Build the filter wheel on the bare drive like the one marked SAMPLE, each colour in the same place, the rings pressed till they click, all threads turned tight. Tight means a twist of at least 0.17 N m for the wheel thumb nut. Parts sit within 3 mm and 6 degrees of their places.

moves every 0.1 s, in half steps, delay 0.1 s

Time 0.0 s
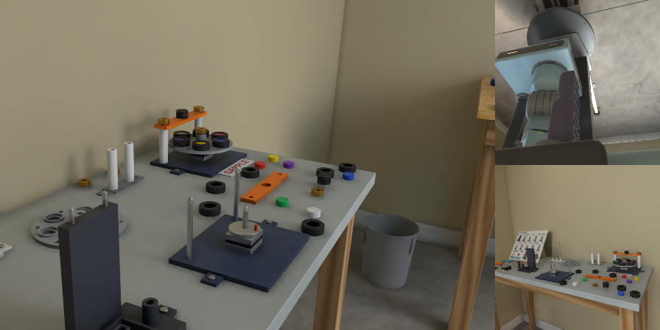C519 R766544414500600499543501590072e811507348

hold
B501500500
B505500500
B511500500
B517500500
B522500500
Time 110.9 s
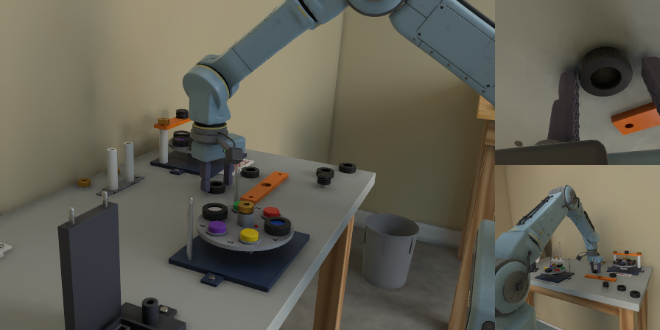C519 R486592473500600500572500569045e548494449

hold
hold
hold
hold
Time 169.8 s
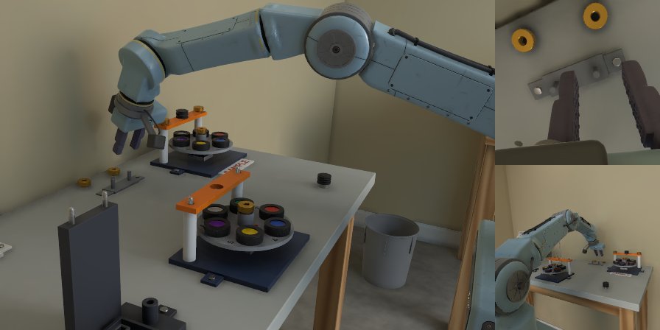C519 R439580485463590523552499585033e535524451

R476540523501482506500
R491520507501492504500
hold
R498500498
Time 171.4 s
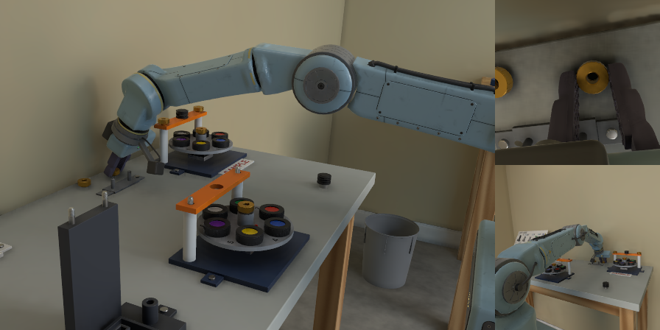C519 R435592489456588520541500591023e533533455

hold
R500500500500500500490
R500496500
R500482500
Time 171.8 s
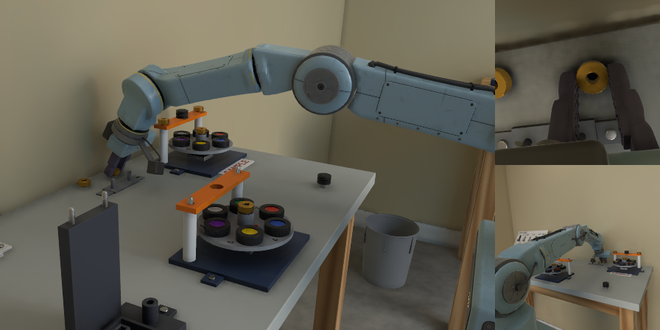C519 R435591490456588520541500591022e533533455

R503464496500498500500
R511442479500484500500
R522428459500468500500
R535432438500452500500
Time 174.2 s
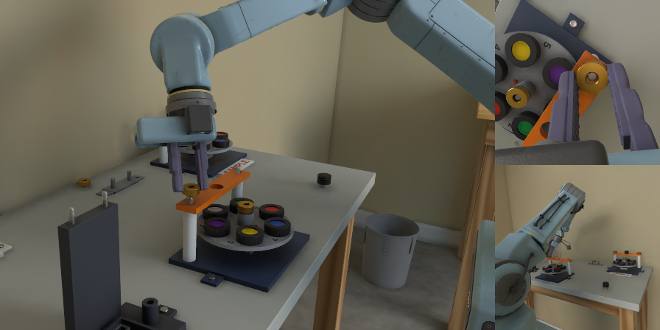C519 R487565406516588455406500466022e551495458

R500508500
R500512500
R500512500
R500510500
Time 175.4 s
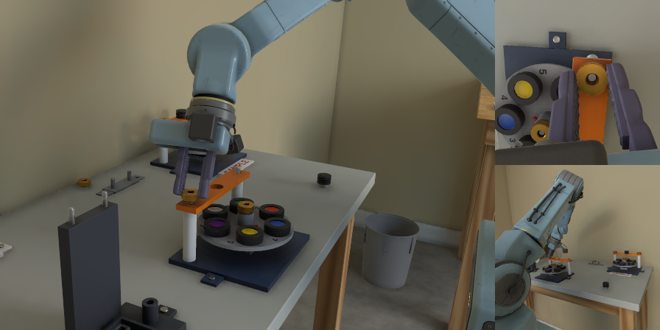C519 R487567405483588455406500534021e560483455

R496500497500542500500
hold
hold
hold
R500500500500500500513
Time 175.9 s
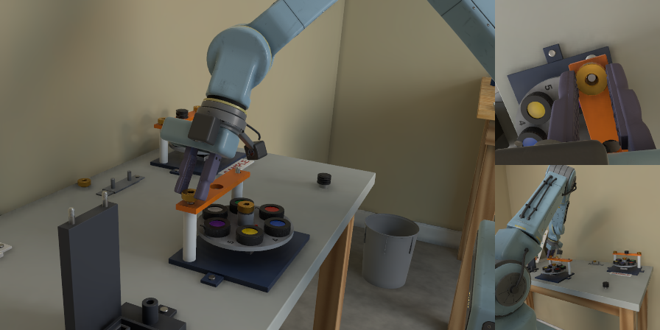C519 R486567404475588458414500551021e563479451

R502500498505500497500
R505500497524500485500e493490450
R507500497545500472500
R504500499555500468500e472504399
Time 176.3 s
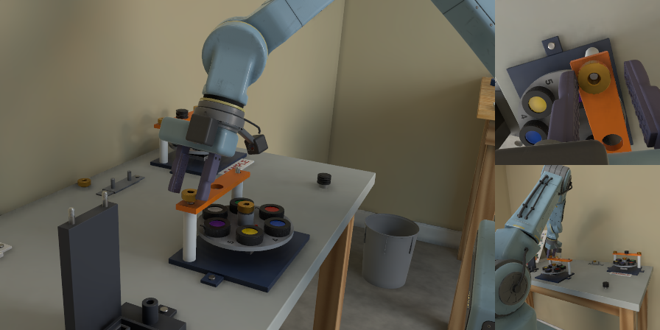C519 R487567404488597479414501551034e561478441

R502500502555492470500
R503502508537458483500
R504500511515420494500
R504500517504402499500
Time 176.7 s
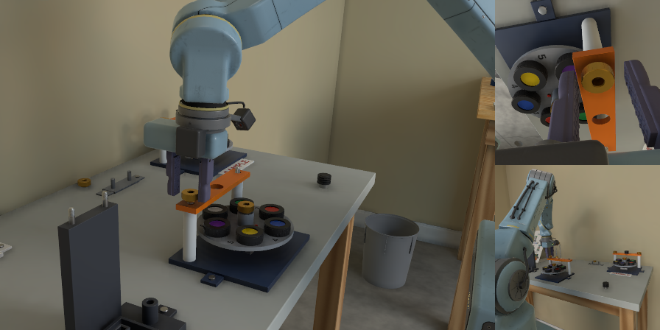C519 R488567406500600500401500513034e556481432

R500500514502400500500
R496500512500398500500
R496500512500400498500
R493502509500400498500
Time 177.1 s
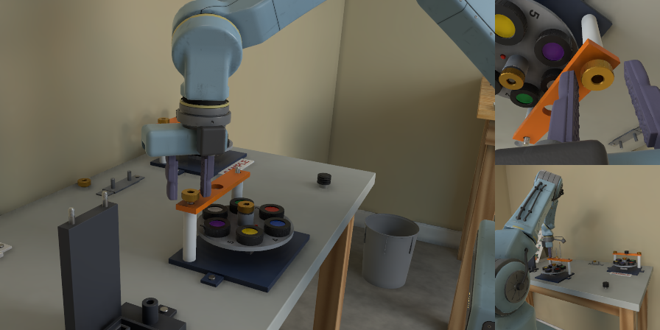C519 R487567408500600500415500448034e555483439

R489500504500406500484
R492500503500444500500
R494500499500480500500
R498500498
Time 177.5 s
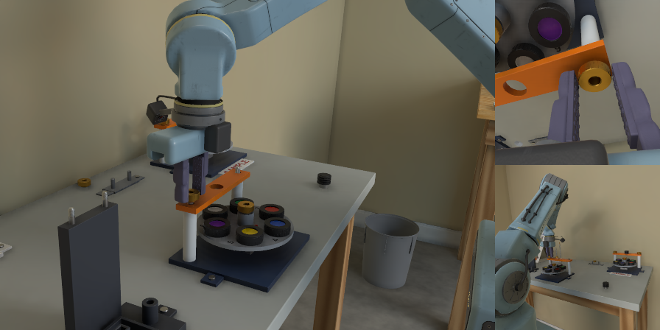C519 R486567408500600500447500415022e553485442

R500500500500502500493
hold
hold
R500500500500500500500
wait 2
R502500498500542500500
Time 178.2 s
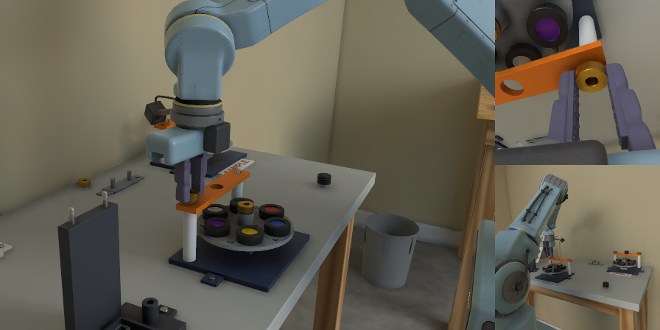C519 R486567408500600500446500416021e553485441

R505500495500586500500
R505500493500598500500
R503500492500602502500
R501500490500604502500
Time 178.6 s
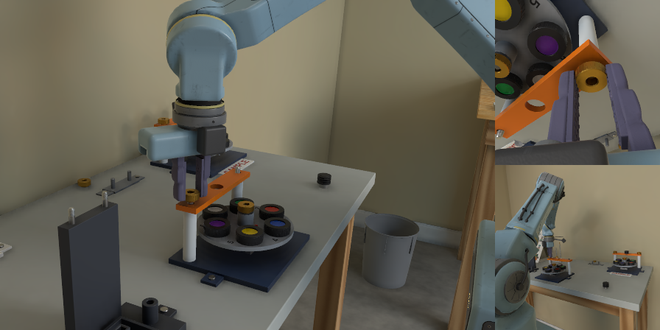C519 R487567407500600500407500462021e555483436

R499500490500602500500
R497500490500606502500
R495500491500608502500
R493500491500608500500
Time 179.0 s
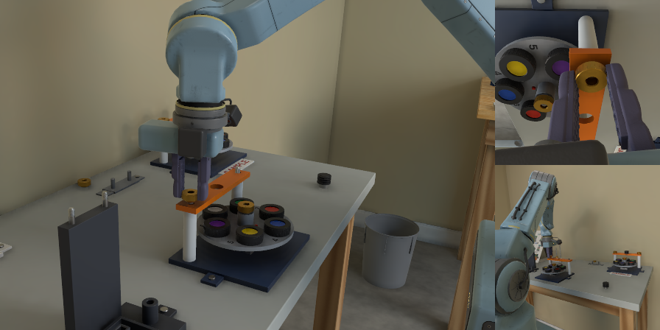C519 R487568405500600500413500549021e556481429

R491500493500610502500
R491500495500610502500
R488500496500610502500
R488498498500614502500
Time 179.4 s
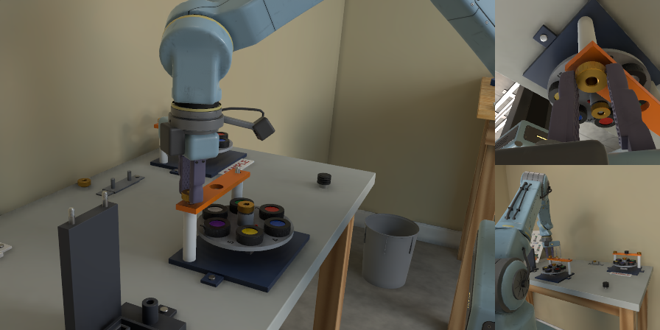C519 R485568404500600500479500598021e556481421

R488498502500616502500
R487498504500614502500
R489498506500616502500
R491498509500616502500
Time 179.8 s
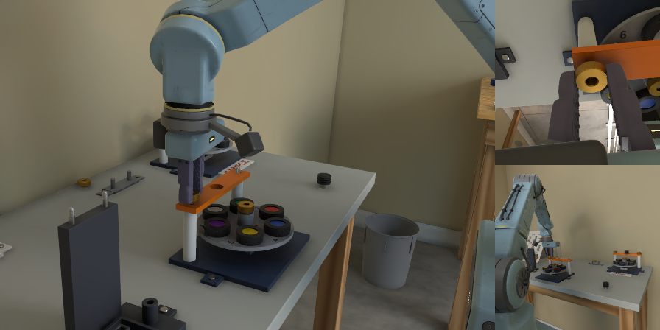C519 R483568404500600500554500584021e555482414

R493498509500614502500
R494498511500616502500
R498498512500614502500
R500498512500614502500
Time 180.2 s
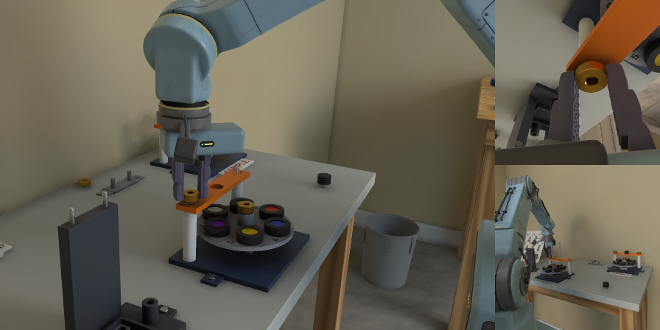C519 R481568406500600500599500513021e556484407

R502498512500616502500
R504498511500614502500
R507498509500614502500
R507498507500604502500
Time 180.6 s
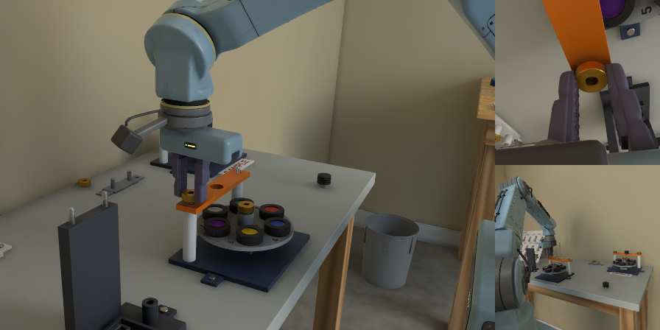C519 R482568408500600500572500431021e556485399

R505498505500558502500
R502498502500520500500
hold
hold
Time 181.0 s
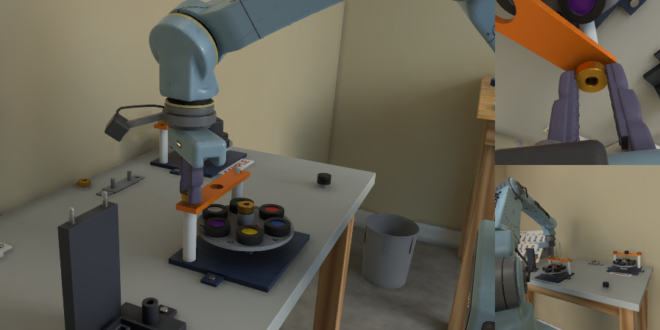C519 R483568409500600500541499409021e557486397

R500498502500498500513
R497498504500490500500
R494500501500450500500
R488502496500408500500
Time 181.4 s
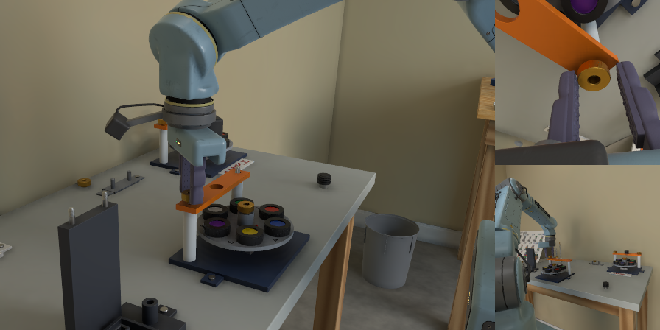C519 R482568409500600500549500413034e556485399

R487500492500388498500
R492500489502386498500
R496500485500386500500
R498500484500388500500
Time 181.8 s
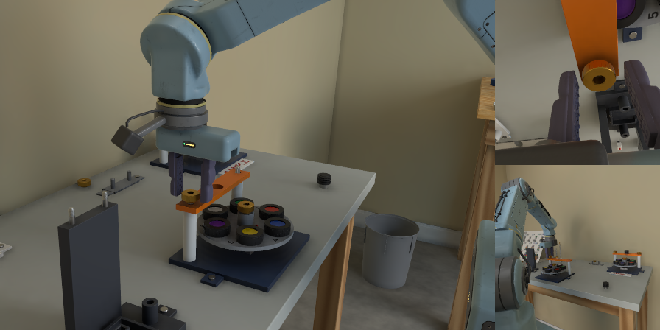C519 R480568407500600500599500489034e555484406

R500500486500386498500
R504500484500384498500
R510500489500386500500
R512500490502386500500
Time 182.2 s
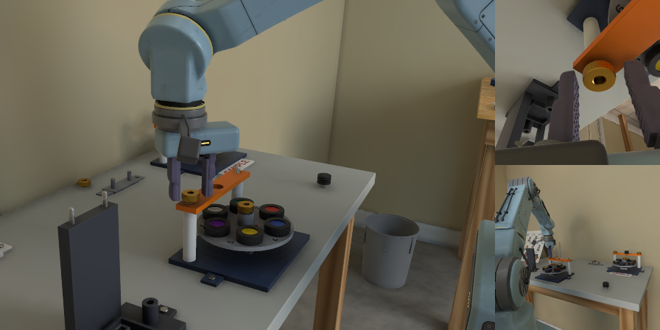C519 R481568404500600500572500569034e555483412

R513500492502384500500
R515502494500384498500
R514500498500388498500
R514500500500386500500
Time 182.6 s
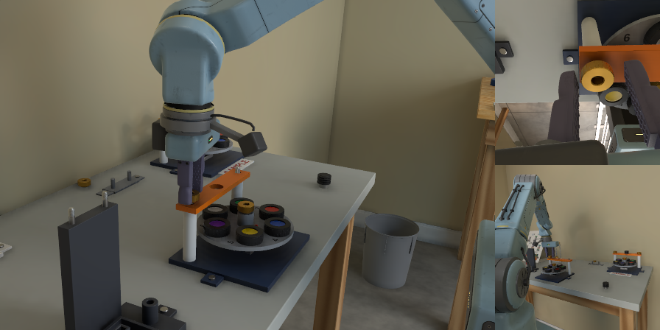C519 R484568402500600500493500600034e555481419

R514500504500386500500
R513500508500388500500
R511500510500390500500
R508500511500390500500
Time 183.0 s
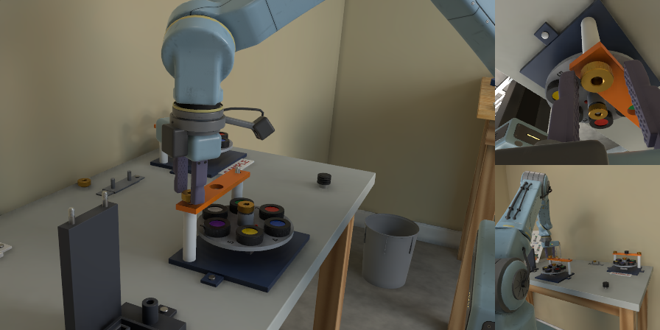C519 R487568404500600500420500560034e556480427

R506502513502392498500
R504502515502394498500
R500500514500396500500
R498500514498396500500
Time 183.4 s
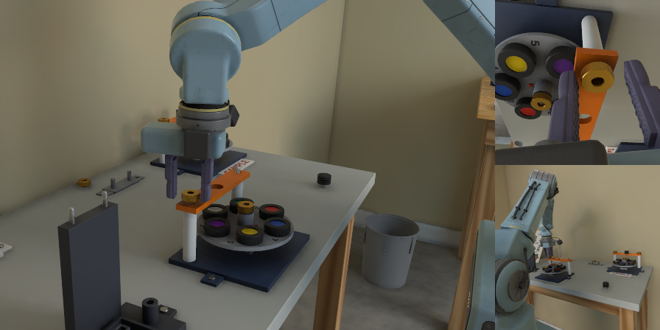C519 R488568406500600501400500493034e556481435

R494500511500396500500
R491500509500400500500
R489500504500410500484
R492500503500448500500
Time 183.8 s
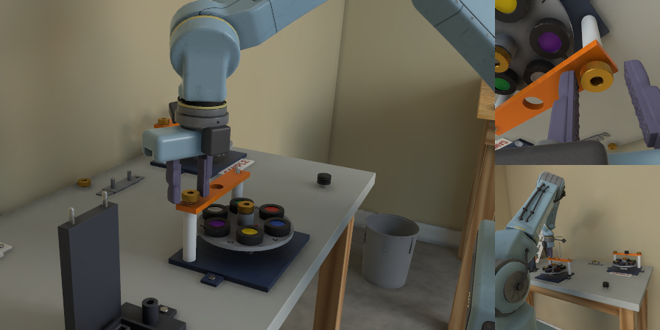C519 R486568409500600500440500420034e554485441

R496500497500492500500
R503500494500544500500
R505500493500584500500
R505500491500602500492e505490479
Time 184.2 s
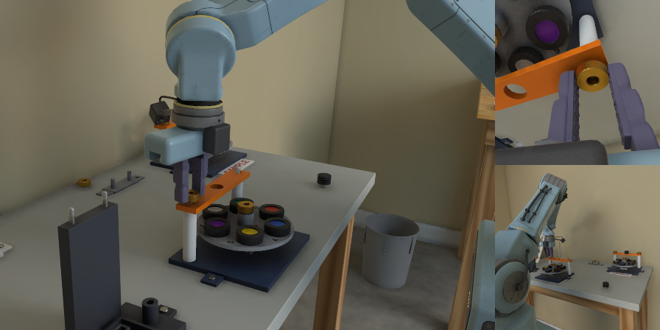C519 R486568408500600500427500431023e554484439

R503500490500602500500
R502500488500604500500
R498500488500606502500
R496500489500608502500
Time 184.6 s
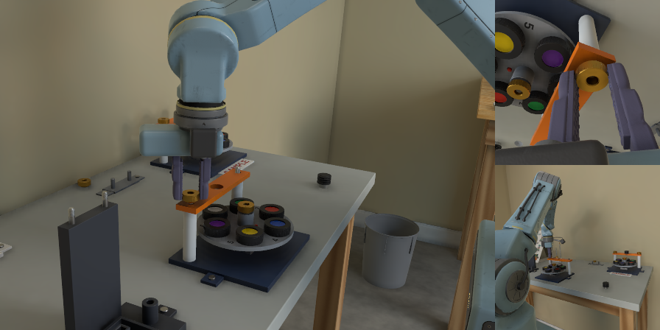C519 R487568406500600500401500513022e555482433

R494500489498608502500
R491500491500608502500
R489500492500610502500
R487500494500612502500
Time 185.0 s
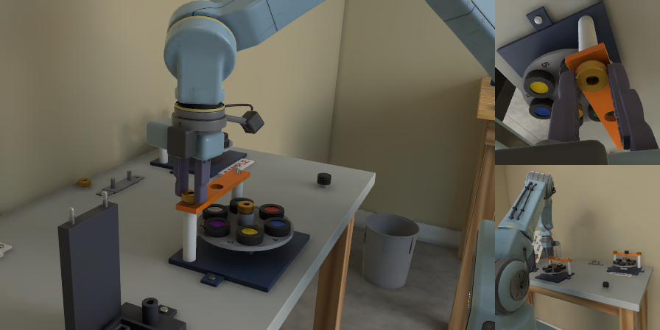C519 R486568404501600500434500575022e556481425

R486500496500614502500
R486500500500614502500
R486500502500616502500
R487498504500616502500
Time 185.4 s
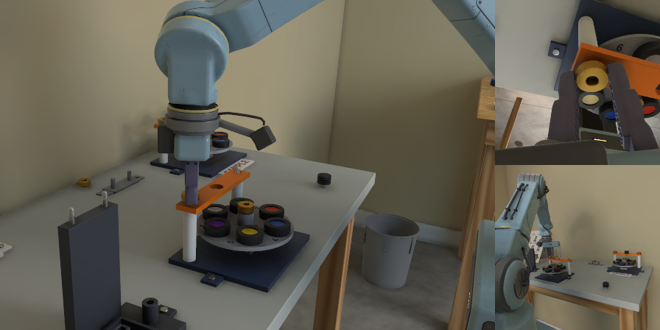C519 R484568403501600500514500599022e555482418

R487498506500616502500
R489498508500616502500
R492498511500616502500
R494498513500614502500
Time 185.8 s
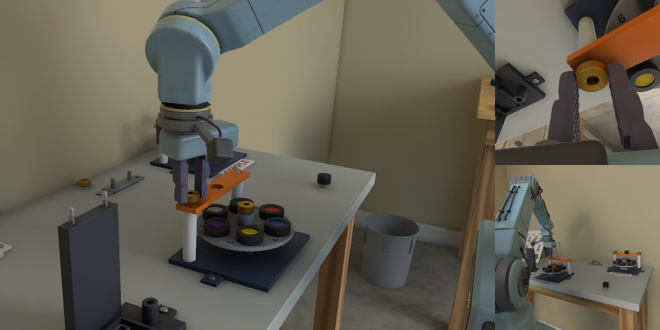C519 R482568404501600500585500552022e555483411

R498498514500616502500
R500498512500614502500
R502498512500614502500
R504498511500616500500
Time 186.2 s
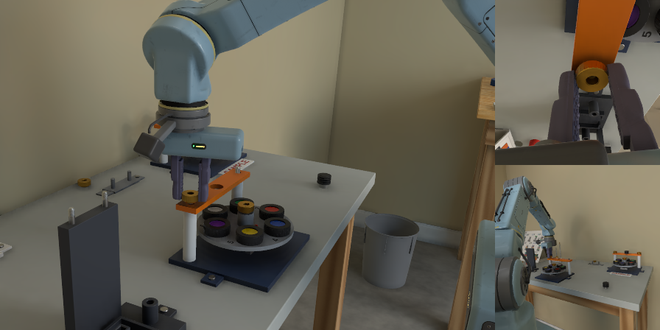C519 R481568407500600499590500456022e556484404

R509498509502612500500
R509498507502600502500
R506498503500556500500
R502498500500518500500
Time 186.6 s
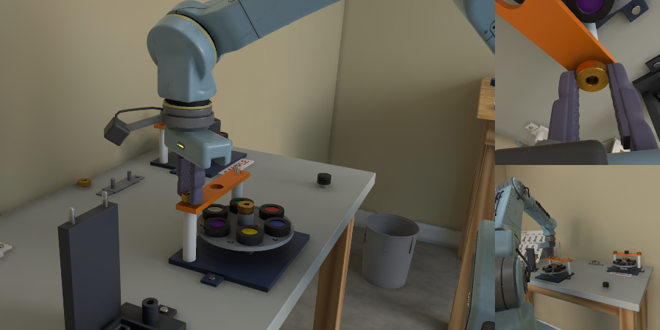C519 R483568409500600500545500410022e557486398

R502498500
hold
R502498500500498500512
R500498502
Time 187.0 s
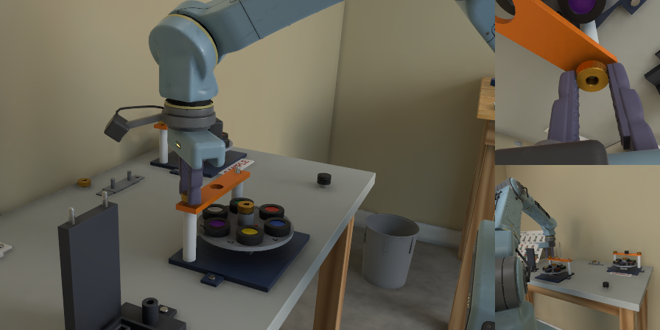C519 R483568409500600500542500409022e557485397

R497498504500484500500
R492500501500442498500
R488502496500402498500
R489500492500388500500
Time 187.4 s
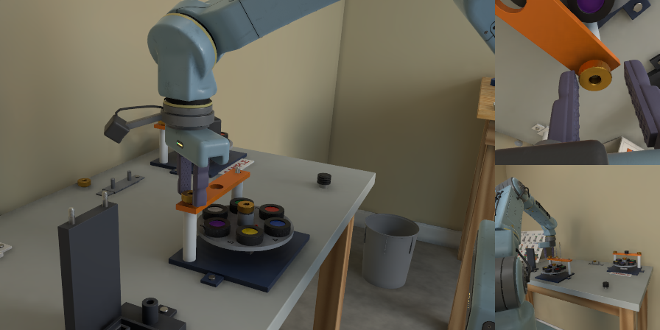C519 R481568409500600500567500426034e555485402

R494500489500388500500
R496500485500384500500
R498500486502386498500
R502500486502386498500
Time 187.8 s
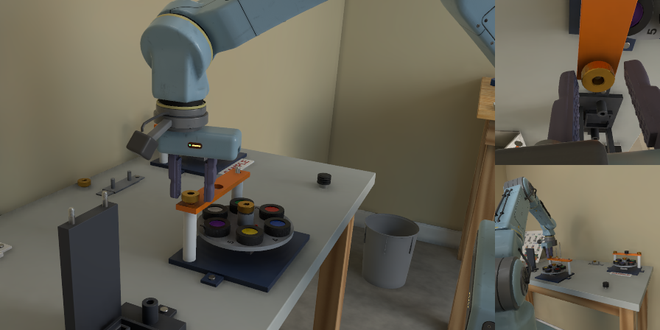C519 R480568406500600500600500505034e555484409

R506500487500386498500
R510500487500386500500
R512500490500386500500
R513500492500386498500
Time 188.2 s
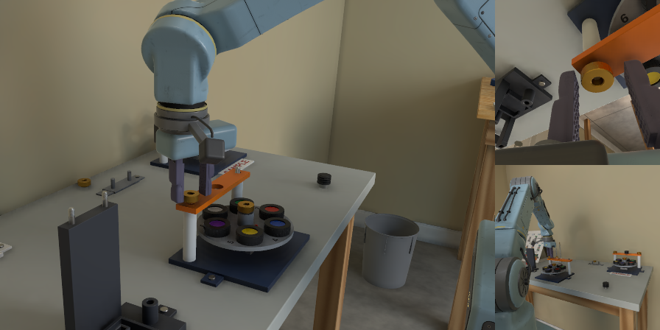C519 R482568403500600500552500586034e555482415

R513502496500384498500
R514500498500386500500
R516500502500386500500
R513500506500390500500
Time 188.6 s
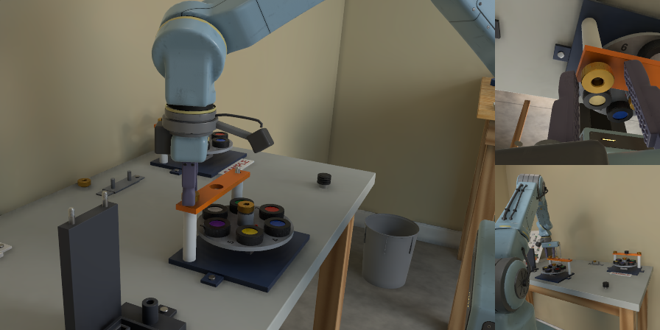C519 R485568403500600500466500594034e556481422

R511500508500390500500
R511500510502392500500
R508500511502392500500
R506500513500394498500
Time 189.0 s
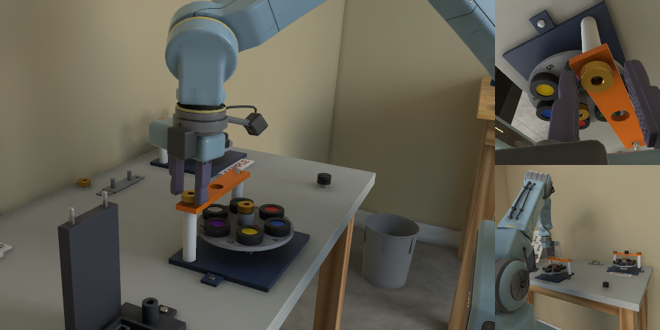C519 R487568404500600501412499547034e556481430

R502500514500394498500
R498500514500396500500
R498500514500396500500
R494502513500398500500
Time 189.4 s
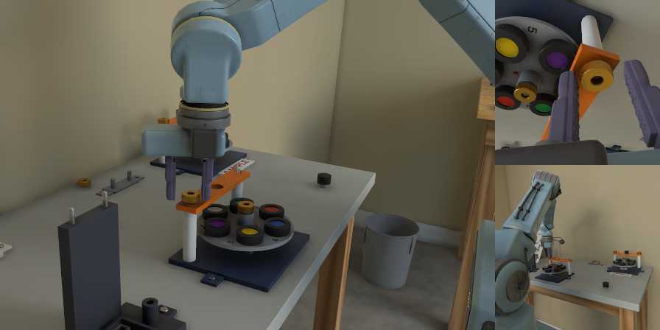C519 R488568408500600500408500460034e555482437

R491502509500398500500
R489500504500414500484
R494500499500456498500
R497500495500504500500
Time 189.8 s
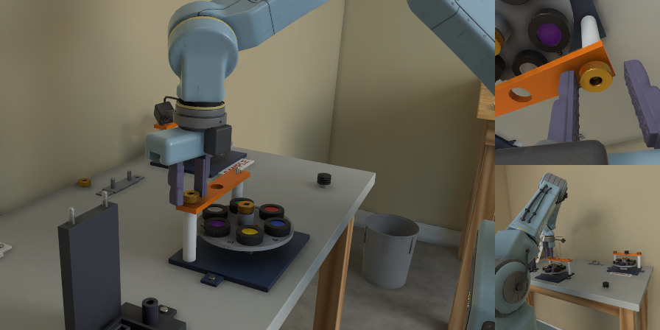C519 R486568409500600500446500416027e553485442

R501500494500554500500
R505500493500590500500
R503500492500600502500
R501500490500604502500
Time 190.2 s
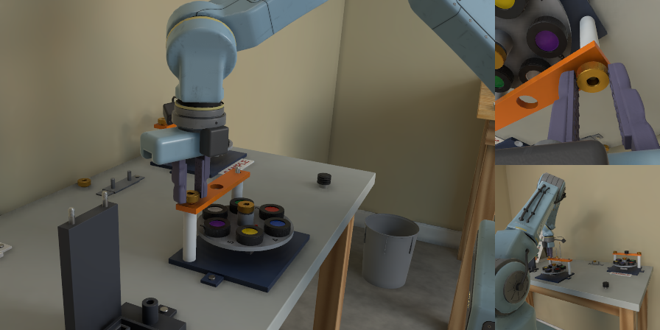C519 R487568407500600500409500458023e555483437

R499500490500606502490
R497500490500606502500
R495500491500606502500
R493500491500610502500e500496474
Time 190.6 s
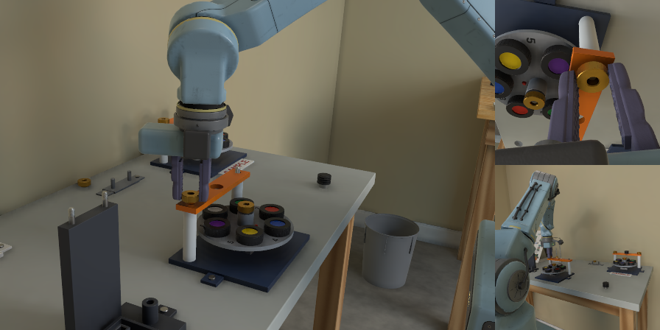C519 R487568405500600500403500526023e555481430

R491500493500610502500e500498474
R491500495500612502500
R488500496500612502500
R488500498500614502500
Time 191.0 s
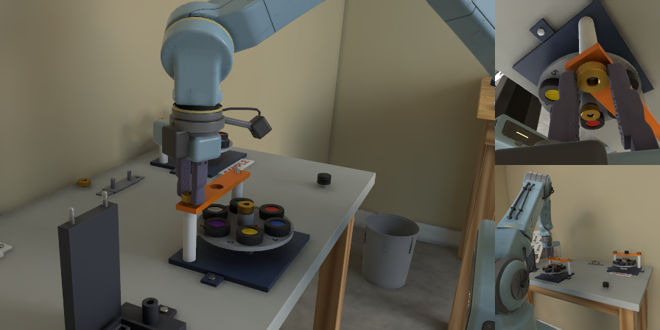C519 R485568404501600500465500594022e555481423

R488500500500614502500
R487500504500614502500
R489500506500616502500
R491498509500616500500
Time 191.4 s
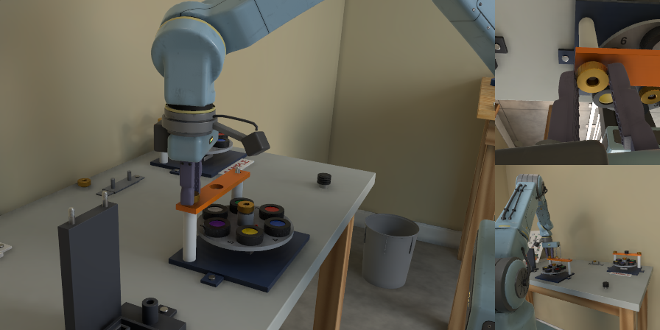C519 R483568403500600500540500592022e555482416

R493498509500614500500
R494498511500614500500
R496498512500616502500
R498498512500616502500
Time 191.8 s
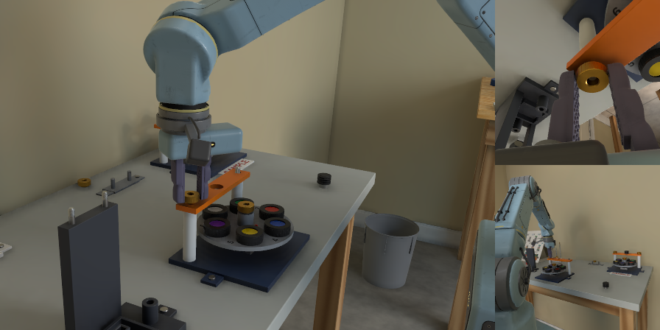C519 R481568406500600500599500517022e555483409

R502498512500616502500
R504498511500612502500
R506498511500614500500
R509498507500614500500
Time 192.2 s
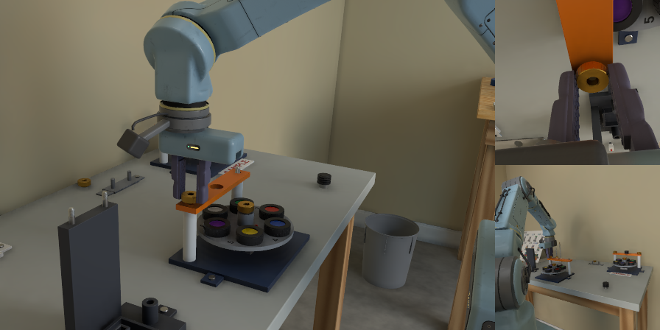C519 R482568408500600499583499444022e556485402

R507498505502594500500
R504498503502546500500
hold
R500498500500502502500
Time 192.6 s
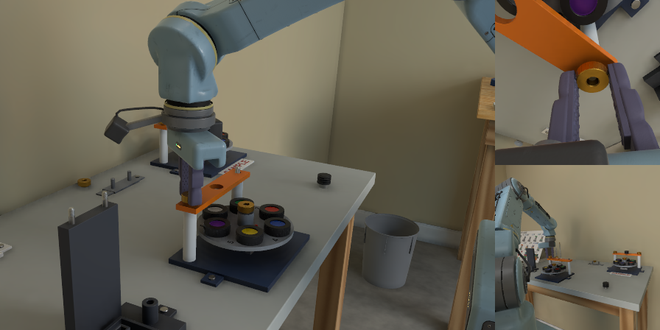C519 R483569409501600500542500409022e556486398

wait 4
R500496500
hold
hold
R500496502500498500511
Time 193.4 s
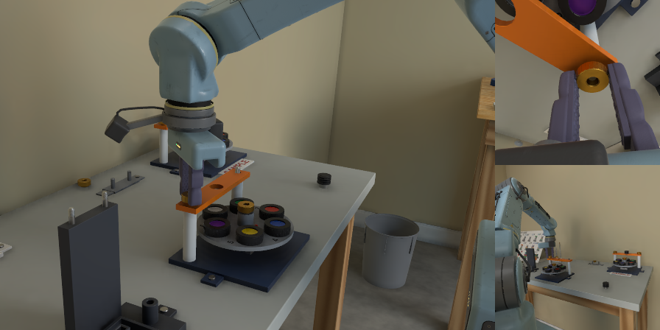C519 R483569409500600500542500409022e557485398

R498496502500490500500
R494498499500452500500
R488502496502408500500
R487500494502390500500
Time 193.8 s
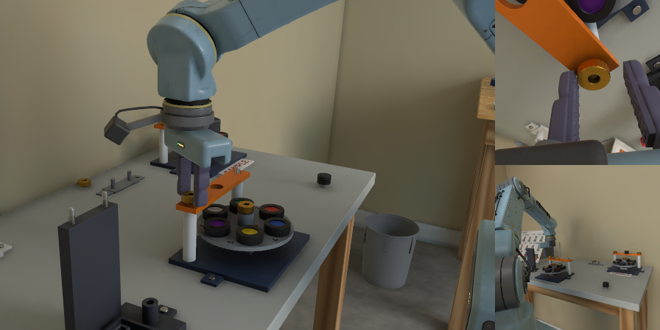C519 R481568408499600500579500439034e556485401

R492500489500386498500
R496502485500386498500
R498500486500388498500
R502500486500384498500
